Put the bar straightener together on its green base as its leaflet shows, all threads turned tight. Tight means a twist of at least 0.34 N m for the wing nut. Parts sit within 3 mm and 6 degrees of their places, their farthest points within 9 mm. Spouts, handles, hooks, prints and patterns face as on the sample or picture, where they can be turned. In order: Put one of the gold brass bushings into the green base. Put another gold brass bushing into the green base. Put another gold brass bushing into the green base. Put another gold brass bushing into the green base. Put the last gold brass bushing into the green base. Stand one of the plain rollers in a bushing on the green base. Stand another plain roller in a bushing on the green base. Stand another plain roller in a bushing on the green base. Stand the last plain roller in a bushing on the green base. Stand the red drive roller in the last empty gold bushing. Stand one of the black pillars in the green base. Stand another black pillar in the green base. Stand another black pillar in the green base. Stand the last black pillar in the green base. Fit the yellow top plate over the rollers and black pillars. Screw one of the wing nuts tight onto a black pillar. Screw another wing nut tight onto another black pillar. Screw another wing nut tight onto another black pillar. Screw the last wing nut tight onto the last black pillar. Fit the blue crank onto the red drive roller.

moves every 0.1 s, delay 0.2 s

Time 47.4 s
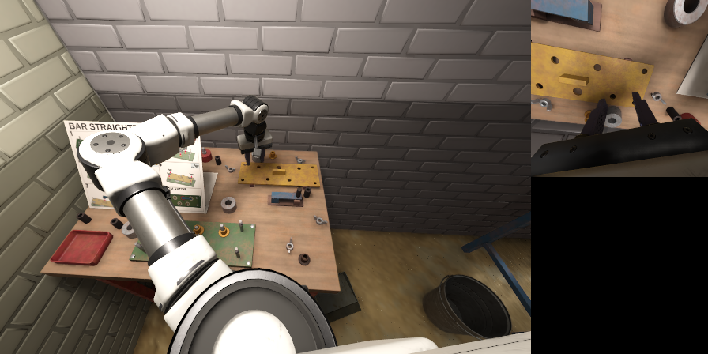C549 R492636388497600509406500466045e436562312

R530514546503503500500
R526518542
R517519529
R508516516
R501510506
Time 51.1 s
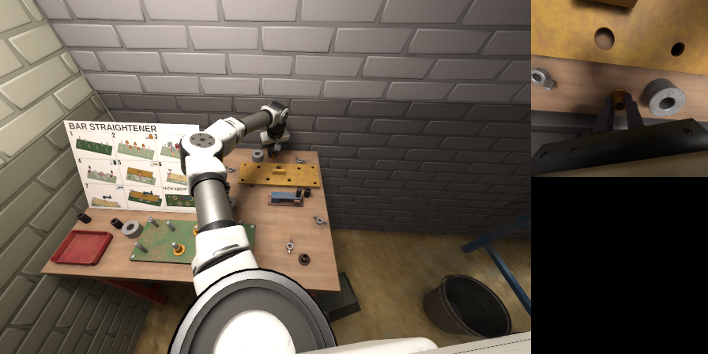C549 R508654415496599513404500471020e465577332

R498469493500499500500
R495458486
R489455476500498499500
R482460466500497500500
R476469459499496500500
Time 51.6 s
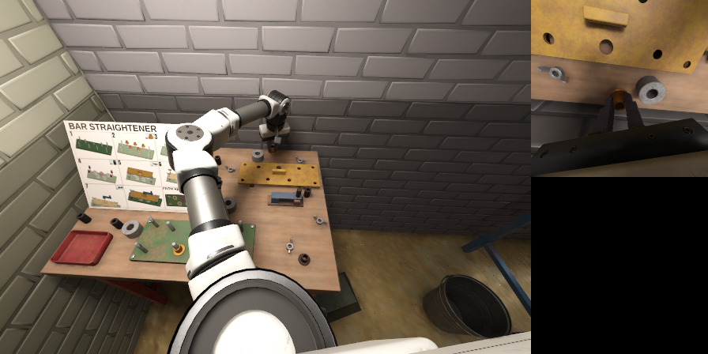C549 R507641411496599513405500470020e461571330

R473476455499497500500
R470484453499497500500
R469489451499496500500
R468494450499496500500
R468497450499496500500
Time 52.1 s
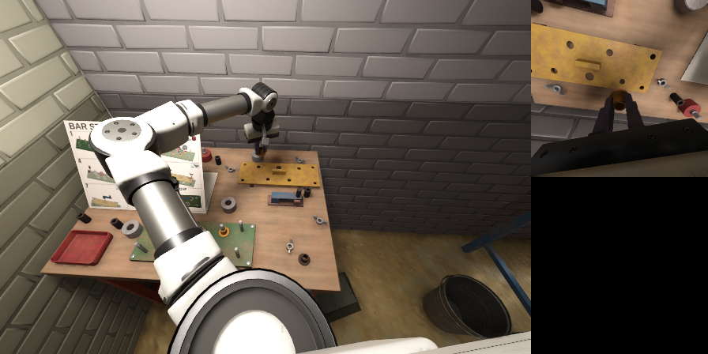C549 R494627390495599514406500465020e441558316

R467499451499497499500
R467499451499497499500
R466500452499496500500
R465500453499496500500
R464501454500496500500
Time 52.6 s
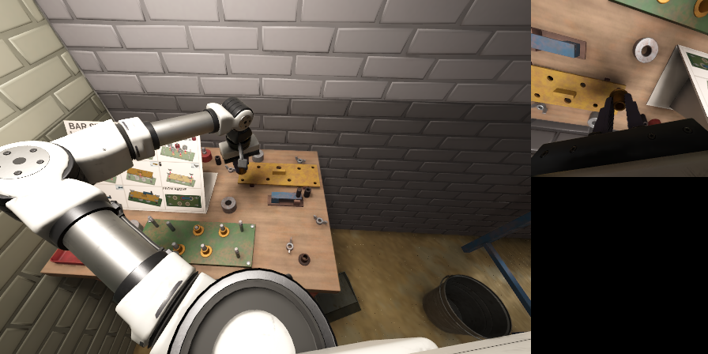C549 R478626365495599513409501459020e423552293

R462501455500497500500
R460500457499497500500
R458500459499497500500
R456500463500496500500
R453500467500496500500e496507443
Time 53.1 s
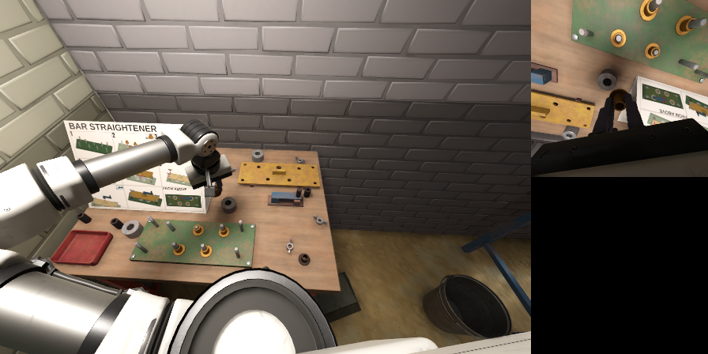C549 R458626342494599512411500454020e413550265

R449501474499496500500e499508452
R447504479499497500500
R451511484500498500500
R459518487500498501500
R474520491
